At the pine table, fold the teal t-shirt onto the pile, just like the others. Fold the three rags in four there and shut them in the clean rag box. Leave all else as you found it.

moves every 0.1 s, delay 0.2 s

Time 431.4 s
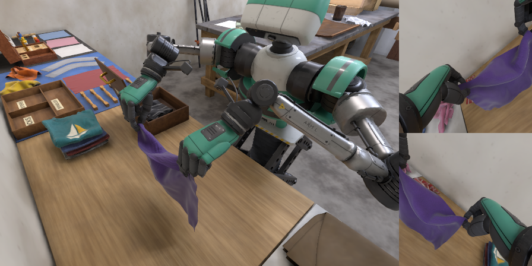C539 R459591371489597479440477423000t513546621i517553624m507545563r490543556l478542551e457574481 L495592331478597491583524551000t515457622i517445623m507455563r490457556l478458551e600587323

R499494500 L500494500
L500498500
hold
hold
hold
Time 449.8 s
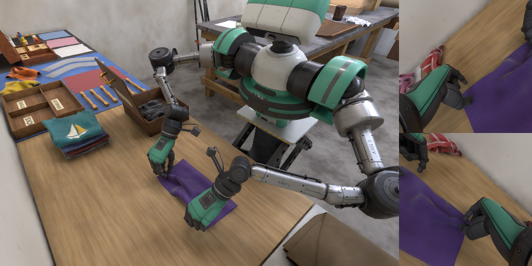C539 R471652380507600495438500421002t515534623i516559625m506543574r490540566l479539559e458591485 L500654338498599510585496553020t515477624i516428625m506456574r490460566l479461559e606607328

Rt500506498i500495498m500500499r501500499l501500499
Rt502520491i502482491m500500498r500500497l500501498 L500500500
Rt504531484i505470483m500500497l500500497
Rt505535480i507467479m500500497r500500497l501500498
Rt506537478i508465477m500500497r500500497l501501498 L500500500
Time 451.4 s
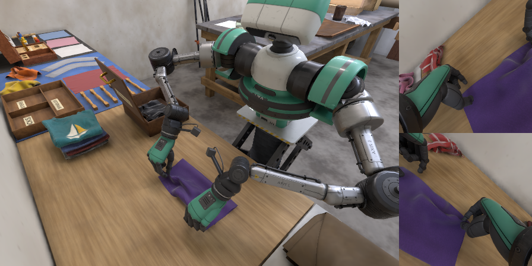C539 R471652380507600495438500421000t516541622i517554624m506545563r490542557l478541551e458591485 L500654338498599510585496553020t515477624i516428625m506456574r490460566l479461559e606607328

L500503500
L501503500
hold
Li499500500
hold
hold
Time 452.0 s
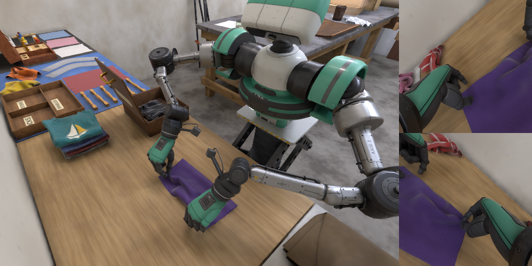C539 R471652380507600495438500421000t516541622i517554624m506545563r490543556l478542551e458591485 L500656338498599510585497553020t515477624i515428625m506456574r490460566l479461559e606607328

hold
Lt500498500i500502500
L500504500t501491498i501509498m500500498r500500498l500500499
Lt502482496i502518496m500500497r500500497l501500497
L501503500t502479494i503521494m500500497r500500497
Lt502479493i503518493m500500497r500500497l501499497
Lt500491498i501508498m500500497r500500497
Lt500500501i500500501m500500497r500500497l500500498
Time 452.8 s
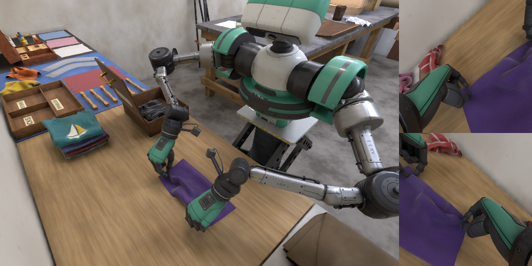C539 R471652380507600495438500421000t516541622i517554624m506545563r490543556l478542551e458591485 L500656338498599510585496553000t516463621i517444622m506456571r490460564l479461557e606608328

L500501501t500504502i499497502m500500497r500500497l500500498
L500502501t500504502m500500497l500500498
L501503500t499514504i498489503m500500503r500500502l499499504
L501503500t499519505i498488503l500501506
L500500500t499520504i498488502
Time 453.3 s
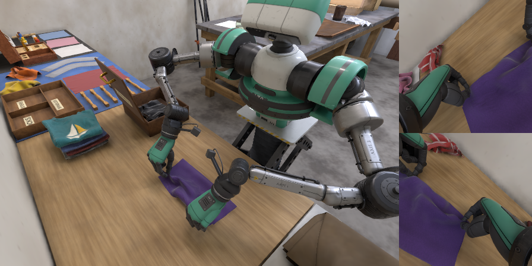C539 R471651380507600495438500421000t516541622i517554624m506545563r490543556l478542551e458591485 L500656338498599510585497553000t516459621i517445623m506456567r490460559l479460553e606608328

Lt499518503i499491502m500500502r500500502
Lt499513502i499495501m500500502r500500502
Li499498500m500500502r500500502
Lt500505500m500500502r500500502
Lt500502500m500500502r500500502
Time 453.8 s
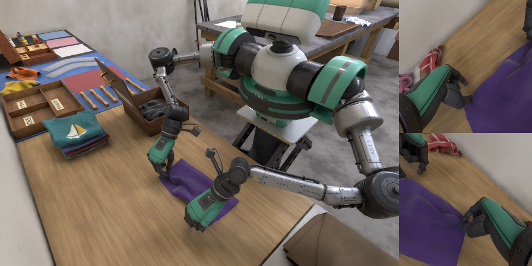C539 R471652380507600495438500421000t516541622i517554624m506545563r490543556l478542551e458591485 L500655338498599510585497553019t515478625i515432626m506456572r490460563l478461559e605608328

Lt500501499i500502500
Lt500499500
Lt500494500i500504500
Lt500493500i500505500
L502503501t500492499
L501503500i501504499
Lt501486497i502511497m500500499r500500499l500499499
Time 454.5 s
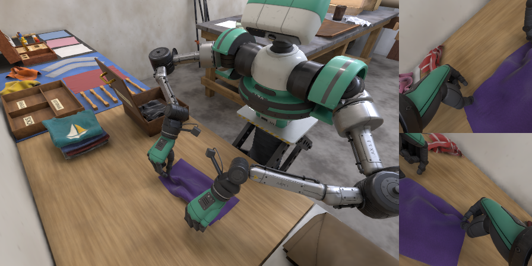C539 R471651380507600495438500421000t516541622i517554624m506545563r490543556l478542551e458591485 L500655338498599510585497553017t515478625i515434626m507457574r490460566l479461559e605608328

L500502500t502476493i504522492m500500497r500500497l501499498
Lt504466485i506530485l501500497
Lt499508502i498491503m499500500r500500499l501500500
Lt499506503i498491504m500500503r500500503l500500502
L501500501t501499501i500499501m500500501r500499501l500500501
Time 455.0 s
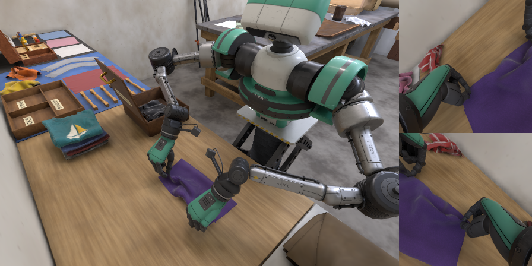C539 R471652380507600495438500421000t516541622i517554624m506545563r490543556l478542551e458591485 L500656339498599510585496553000t516459621i518450621m507456572r490460563l479461557e606608328

Lt500505502i499496501m500500501r500500501l500500501
Lt500500501i500501500r500500501l500500501
L501502500t501492497i501508497m500500498r500500499l500500499
Lt500501501i500500501m500500501r500500501l500500501
Lt500496499i500502499m500500501r499500500l501500500
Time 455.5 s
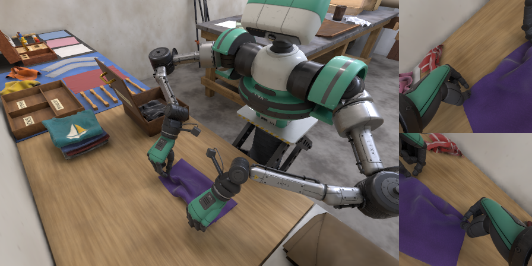C539 R471651380507600495438500421000t516541622i517554624m506545563r490543556l478542551e458591485 L500656339498599510585497553000t515462623i516443624m506456574r491460565l479461559e606608328

Lt500506502i499494502r500500501l500500501
Lt500500501i500502499
Lt501489496i502513495m500500497r500499498l500500498
Lt502480491i504523490r500500497
L500503501t502482492i503518492m500500497l501500497
Lt500502502i499496502m500500502r500500502l500500502
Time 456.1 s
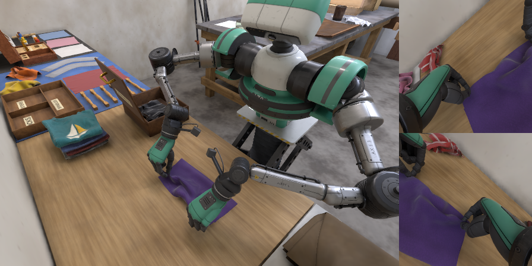C539 R471652380507600495438500421000t516541622i517554624m506545563r490543556l478542551e458591485 L500656339498599510585496553000t515458623i517448623m506456573r490459564l479461558e606608328

Lt500501502i499499502m500500503
L501502500t500500502
Lt500498501i500504500
Lt500497501i500506499
Lt500496500i500507498
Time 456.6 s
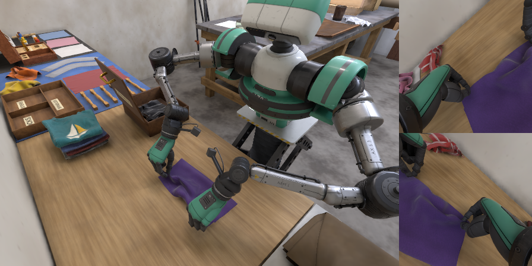C539 R471652380507600495438500421000t516541622i517554624m506545563r490543556l478542551e458591485 L500656339498600510585497553000t515457624i517445626m506456574r490459566l479461560e606608328

L501503500t501494498i501510497
Lt503477489i505527488m500500498r500500498l500500498
Lt506460477i510543473m500500497r500500497l501500497
Lt507454471i511546466m500500497
Lm500500497r500500497l501499497
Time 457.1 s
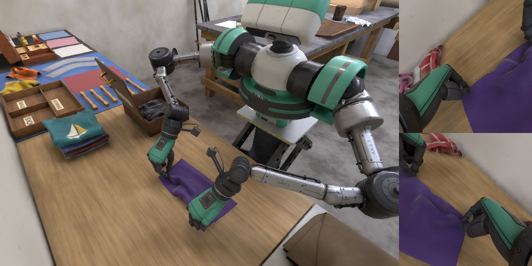C539 R471652380507600495438500421000t516541622i517554624m506545563r490543556l478542551e458591485 L500655339498599510585497553000t514456625i517448626m506456573r490459565l478461559e606608328

Lm500500497r500500497
Lt513463476i508532474m500500497r500500497l500500498
L500499500t513468479i506523481m500500497r500500497l500500498
Lm500500497l500500498
R500499500 L500497500i506524480m500500497r500499497l500499498
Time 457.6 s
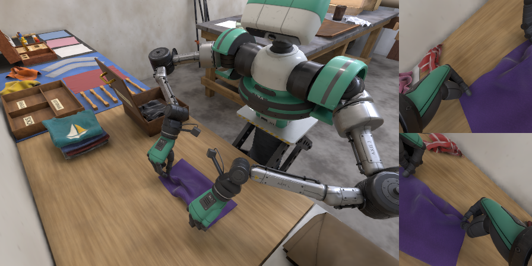C539 R471652380507600495438500421000t516541622i517554624m506545563r490543556l478542551e458591485 L501656339498599510585496553000t508443619i520467617m506453569r490460560l479460555e606608328

R501497500 L500493500t513469479i506524480l500499498
R501494500 L500489500t512476484i505520485m500500497r499499498l500499498
R502491500 L501485499t510483489i503513491m500500497r499499498l500499498
R503489500 L502484498500501500500t510487491i503510493m500500498
R504489500501499499500 L502486497500502500500t508497497i501501499m500503501r500501502l500501501
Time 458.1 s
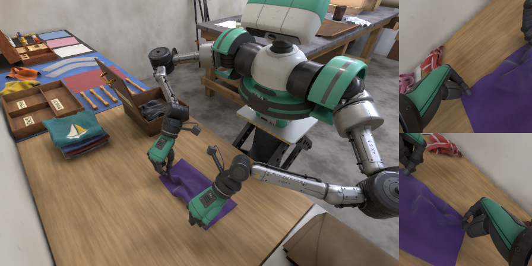C539 R471650380507600495438500421000t516541622i517554624m506545563r490543556l478542551e458591485 L501653339498599510585497553000t508442618i520465619m506451568r490459556l478459551e606607328

R504489500501498499500 L503490496500503500500t506513503i499487505m500504505r500502506l501502505
R505489500501497498500 L504492494500503500500t504525506i498475507m500505507r500501506l500501506
R505489500502497498500 L505493494500503500500t504521507i498477507r500500507l500501504
R505488500502498498500 L505494493500503500500t504520505i499477505m500502503
R505488500502498498500 L505495492500503500500t503510502i499490501l500500502
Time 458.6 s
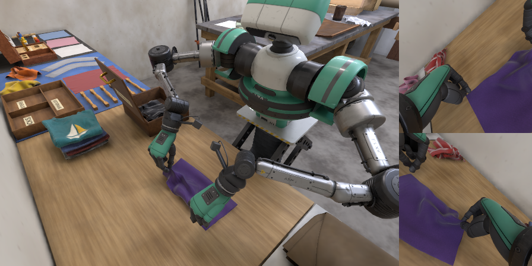C539 R474644380509599496441503420000t515541622i517554624m506545563r490543556l478542551e458589485 L502647337498599510587497549000t508455620i518454622m506456572r490460561l478460556e608604327

R506488501502497498500 L505494493500503501500t502507501i499493500r500500502l501500502
R507488501501497498500 L505494494500504501500m501500500
R509487502501497497500 L505494495500504500500t501504500i499495500l501500501
R511487503502497497500 L505493495500504500500t501504500i499495500l500500501
R512486504502497497500 L504493495500504500500t501504500i499495500
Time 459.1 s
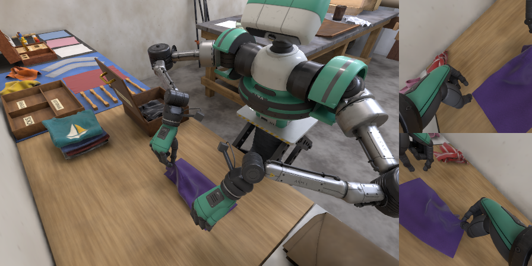C539 R477638381513599500445507417000t515541622i517554624m506545563r490543556l478542551e458586484 L505644333498599510590497543012t514472624i517434626m506457574r490460566l479461558e612602326

R513486503502497497500e499491499 L504494496500504500500t500504500i499496500
R511489503502498497500 L503495496500503500500t500503500
R508493503501498498500 L502497497500502500500
R504496502 L501499499
Li500501500
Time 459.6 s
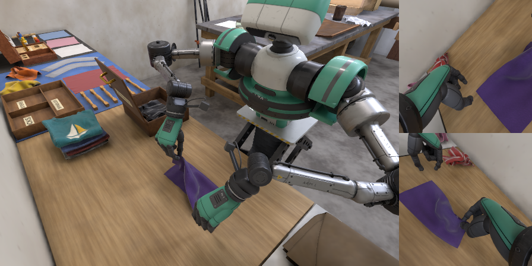C539 R483631383518598504449513415000t515541622i517554624m506545563r490543556l478542551e457583484 L507641331499599510593498538020t514478624i515428626m507457574r490460566l478461559e615600326

hold
hold
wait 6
L496500506501501498500
L492501512502501497500
L487503518504500496500
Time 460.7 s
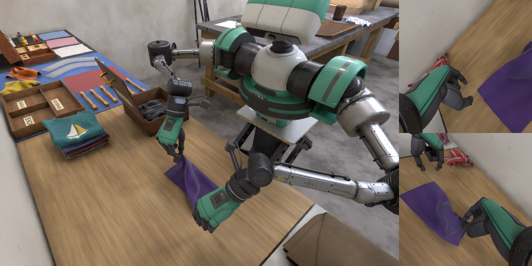C539 R484631383518598504450513414000t515541622i517554624m506545563r490543556l478542551e458582484 L507641331499599510593497537021t514478624i515429626m507457574r490460566l478461559e615599326

L485506521505500495500
L485508522505500494500
L487511521504500494500e475504502
L488515520
L490519518501500499500t501498501i500502500
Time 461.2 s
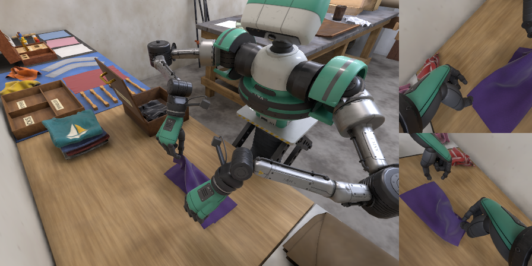C539 R484631383518598504450513414000t515541622i517554624m506545563r490543556l478542551e458582484 L501643340507598517592487536021t514478624i515429626m507457574r490460566l478461559e604603326

L495520513t501495500i500506499r500500499
L499517507t501498500i500502500
L500510503
Lt500501500
hold
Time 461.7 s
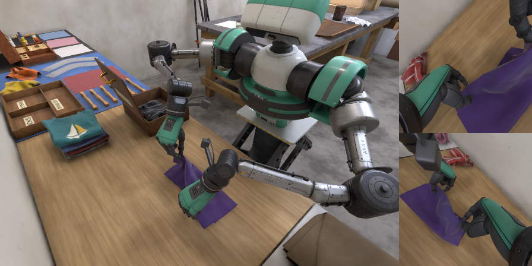C539 R484631383518598504450513414000t515541622i517554624m506545563r490543556l478542551e457582484 L496652348510597520592483536016t515475624i515432625m507457574r490460566l478461559e597607328

Lt500498500i500502500r500500501
Lt500496499i500504499r500500501
Lt501489498i501512497m500500498r500500498l501500498
Lt500498500i500503500m499500500r500500499l501500500
Lt501493498i501507498m499500499r500500498l500500499
Lt499502501i499497501m500500501r500500501l500500501
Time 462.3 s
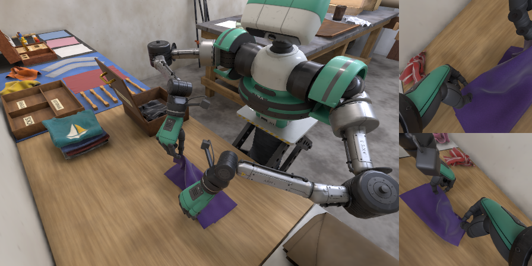C539 R484631383518598504450513414000t515541622i517554624m506545563r490543556l478542551e457582484 L496654348510598520592483536006t516469623i516439624m507457573r490460565l479461558e597607328

Lt500494499i500506499m500500499r500499500l500501500
Lt501486496i502514496m500500497r500499498l500500498
Lt502482494i503518493r500500497l501500497
Lt502478491i504520490m500500497r500500497
Lt502477489i504521489m500500497r500500497l501499498
Lt504471485i506527484m500500497r500500497l500500498
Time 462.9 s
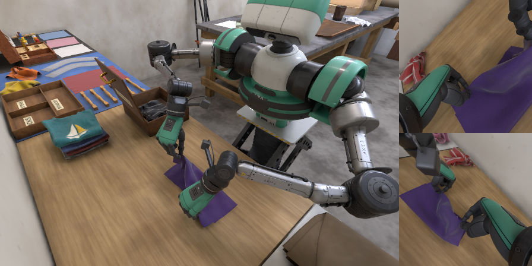C539 R484631383518598504450513414000t515541622i517554624m506545563r490543556l478542551e457582484 L496654348510598520592483536000t516461622i517447623m506457571r490459564l479461557e597607328

Lt504468482i506531481m500500497r500500497l500500498
Lt504466480i507533479m500500497r500499497l500500498
Lt505464478i508534477m500500497l500499498
Li508535476m500500497r500499498l500499498
Lt505463478m500499498
